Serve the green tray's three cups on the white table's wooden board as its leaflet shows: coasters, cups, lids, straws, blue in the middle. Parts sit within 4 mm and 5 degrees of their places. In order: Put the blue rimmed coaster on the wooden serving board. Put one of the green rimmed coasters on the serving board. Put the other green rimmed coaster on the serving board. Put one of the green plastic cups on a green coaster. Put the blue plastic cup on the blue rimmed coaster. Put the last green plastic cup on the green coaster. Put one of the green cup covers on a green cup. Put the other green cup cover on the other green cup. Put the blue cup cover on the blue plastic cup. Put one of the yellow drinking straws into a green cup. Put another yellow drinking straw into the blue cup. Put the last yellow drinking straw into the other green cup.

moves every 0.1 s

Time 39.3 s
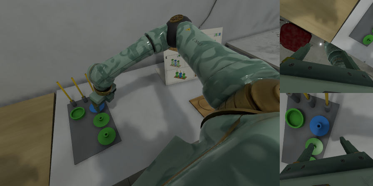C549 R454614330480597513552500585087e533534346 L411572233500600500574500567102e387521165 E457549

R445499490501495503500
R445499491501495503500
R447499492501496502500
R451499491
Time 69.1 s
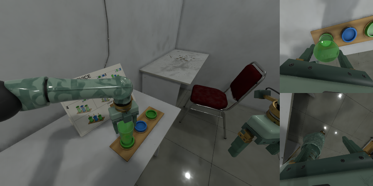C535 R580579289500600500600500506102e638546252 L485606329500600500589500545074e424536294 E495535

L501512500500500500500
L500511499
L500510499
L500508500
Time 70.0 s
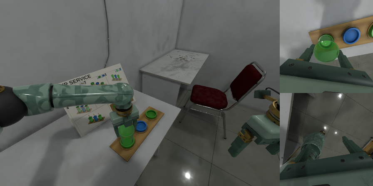C535 R580579289500600500600500506102e638546252 L486612329500600500589500545082e425540295 E495535

hold
L500500500
L500496500
L500488499
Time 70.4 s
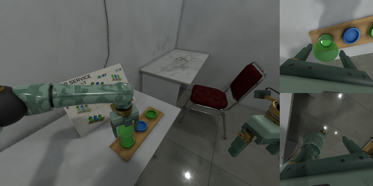C535 R580579289500600500600500506102e638546252 L486612329500600500589500545090e425540294 E495535

L500480499
L500474499
L493473496500499500500
L481475491500497500500
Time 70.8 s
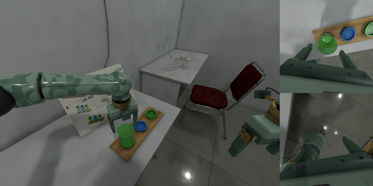C535 R580579289500600500600500506102e638546252 L484602329500600500589500546090e423533293 E495535

L469479486500496500512
L461484481499494500500e462489484
L458487479499492500500e459492480
L457488479499492501500
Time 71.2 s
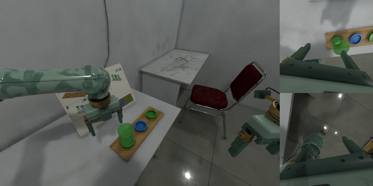C535 R580579289500600500600500506102e638546252 L467593320501600501584499555102e406528286 E495535

L457488479499493501500
L457487478499493500500
L458486478499492500500
L458485479499492501500
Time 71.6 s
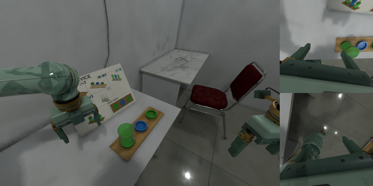C535 R580579289500600500600500506102e638546252 L450588312501600500578499563102e390524273 E495535

L458484479499492501500
L458485479500492501500
L460487480500493501500
L464489482499495500500
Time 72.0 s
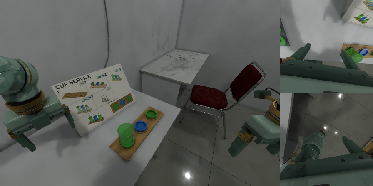C535 R580579289500600500600500506102e638546252 L431581302500600501569499572102e377523256 E495535

L472491486499496500500
L481494491
L490496495
L496498498
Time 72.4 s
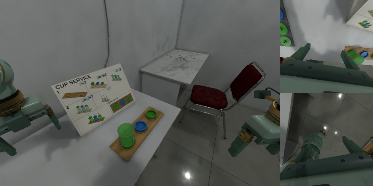C535 R580579289500600500600500506102e638546252 L423579298500600500567499574102e372525248 E495535

hold
hold
E502499
E514497
E537492
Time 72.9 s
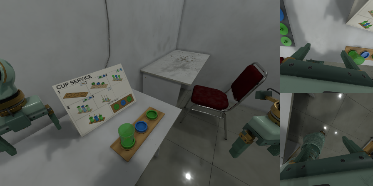C535 R581579288500600500600500505102e638546250 L424579299500600500568500573102e372525249 E496535

E567487
E597481
E623475
E642471
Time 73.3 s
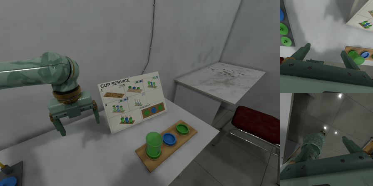C530 R597580255500600500595500468102e637548199 L456580322500600500590500543102e389526294 E517531

E654469
E656468
E651469
E637472
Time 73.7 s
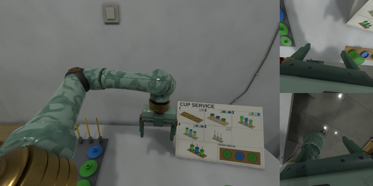C523 R597583196500600500560500420102e598551127 L518583331500600500599500485102e447529346 E551524

E616477
E588482
E555489
hold
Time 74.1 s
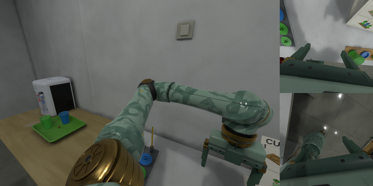C517 R570586153500600500513500401102e536553092 L568586309500600500578500438102e514532357 E581518

hold
hold
hold
hold
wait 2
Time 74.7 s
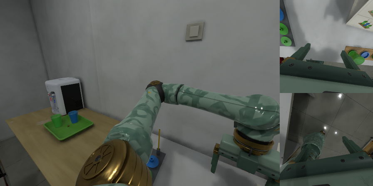C517 R567586150500600500509500400102e531554091 L571586307500600500576500435102e518532357 E583517

B499502503
B496507510
B492514519
B488521528
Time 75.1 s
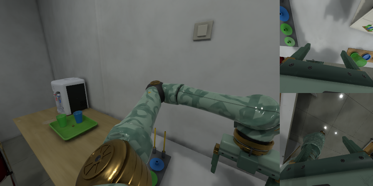C517 R567586151500600500509500400102e531554090 L571586307500600500576500435102e521532355 E583517

B485526536
B482531544
B478536551
B476539554
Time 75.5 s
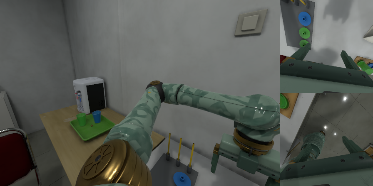C517 R567586150500600500509500400102e531554091 L571586307500600500576500435102e518532357 E583517

B475541558
B474543561
B473544561
B473543560
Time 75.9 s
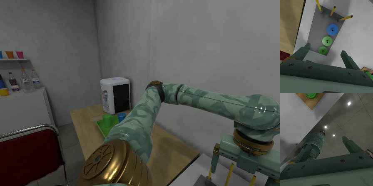C517 R567586150500600500509500400102e531554091 L571586307500600500576500435102e518532357 E583517

B475541558
B477538554
B479534548
B482530542
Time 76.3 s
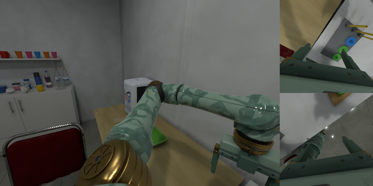C517 R567586150500600500509500400102e531554088 L571586307500600500576500435102e522532354 E583517

B486525535
B489519526
B493513517
B497506508
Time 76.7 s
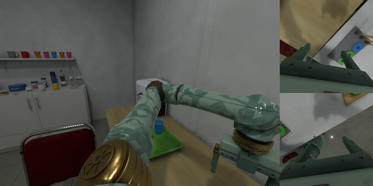C517 R567586150500600500509500400102e532554090 L571586307500600500576499435102e519532356 E583517

hold
hold
hold
hold
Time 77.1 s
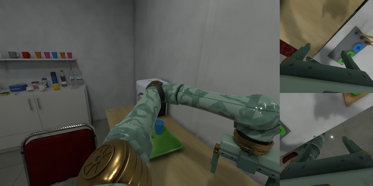C517 R567586150500600500509500400102e531554091 L571586307500600500576500435102e518532357 E583517

hold
hold
L497501508
L495503519
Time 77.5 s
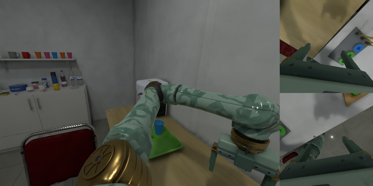C517 R567586150500600500509500400102e531554091 L570587310500600500576500435102e517533357 E583517

L492505533501499499500
L489506544503498498500
L488507548504497497500
L488508550504497497500
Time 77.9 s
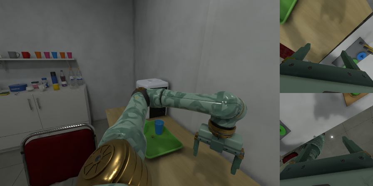C517 R567586150500600500509500400102e531554091 L565590329503600504578500438102e504540362 E583517

L488508550504497497500
L488507550505496497500
L488507550505496497500
L488508551504497497500
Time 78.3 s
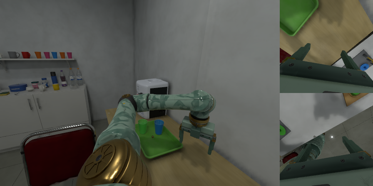C517 R567586150500600500509500400102e531554091 L560593351508599510581500442102e489549363 E583517

L488508551504497497500
L488507551505497497500
L488507551505497497500e481513496
L488507550505496497500e484514496
